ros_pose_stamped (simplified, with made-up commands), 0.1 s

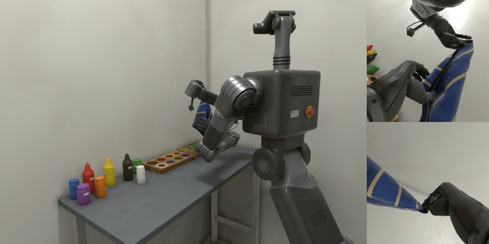R 514 2 426, 21 -98 -5, 97 20 17, 0, tips 10 50 122, 22 45 124, 0 54 128, -13 47 122, -28 49 110. L 511 12 248, 97 -2 23, 8 -90 -42, 43, tips 15 -18 124, 21 -76 125, 4 -77 125, -13 -75 122, -28 -77 109. Base. Camera -572 827 448, 84 -53 -16, -54 -84 -3
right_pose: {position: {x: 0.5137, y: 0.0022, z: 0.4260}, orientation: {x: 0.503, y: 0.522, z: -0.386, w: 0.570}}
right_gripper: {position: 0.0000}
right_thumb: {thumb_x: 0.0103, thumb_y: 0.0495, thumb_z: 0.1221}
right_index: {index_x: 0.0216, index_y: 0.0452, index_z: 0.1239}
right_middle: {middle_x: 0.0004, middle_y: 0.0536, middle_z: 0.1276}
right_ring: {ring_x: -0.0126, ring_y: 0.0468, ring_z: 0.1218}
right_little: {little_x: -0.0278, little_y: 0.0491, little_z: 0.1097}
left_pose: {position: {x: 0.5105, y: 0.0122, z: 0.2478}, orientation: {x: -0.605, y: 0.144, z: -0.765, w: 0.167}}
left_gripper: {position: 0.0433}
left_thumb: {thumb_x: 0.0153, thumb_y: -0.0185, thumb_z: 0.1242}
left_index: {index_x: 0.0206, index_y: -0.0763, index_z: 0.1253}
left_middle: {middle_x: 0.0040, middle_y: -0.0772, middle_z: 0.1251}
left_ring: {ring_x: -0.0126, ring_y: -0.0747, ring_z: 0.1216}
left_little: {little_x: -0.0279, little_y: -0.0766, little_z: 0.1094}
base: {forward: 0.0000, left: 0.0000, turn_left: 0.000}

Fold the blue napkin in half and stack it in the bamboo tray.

right_pose: {position: {x: 0.5136, y: 0.0022, z: 0.4260}, orientation: {x: 0.503, y: 0.522, z: -0.386, w: 0.570}}
right_thumb: {thumb_x: 0.0196, thumb_y: 0.0762, thumb_z: 0.1064}
right_index: {index_x: 0.0183, index_y: 0.0297, index_z: 0.1158}
right_middle: {middle_x: 0.0048, middle_y: 0.0388, middle_z: 0.1204}
right_ring: {ring_x: -0.0125, ring_y: 0.0475, ring_z: 0.1218}
right_little: {little_x: -0.0277, little_y: 0.0495, little_z: 0.1097}
left_pose: {position: {x: 0.5076, y: 0.0138, z: 0.2477}, orientation: {x: -0.605, y: 0.144, z: -0.765, w: 0.167}}
left_gripper: {position: 0.0024}
left_thumb: {thumb_x: 0.0183, thumb_y: -0.0525, thumb_z: 0.1142}
left_index: {index_x: 0.0206, index_y: -0.0583, index_z: 0.1213}
left_middle: {middle_x: 0.0040, middle_y: -0.0672, middle_z: 0.1231}
left_ring: {ring_x: -0.0126, ring_y: -0.0707, ring_z: 0.1216}
left_little: {little_x: -0.0278, little_y: -0.0741, little_z: 0.1094}
base: {forward: 0.0000, left: 0.0001, turn_left: 0.000}
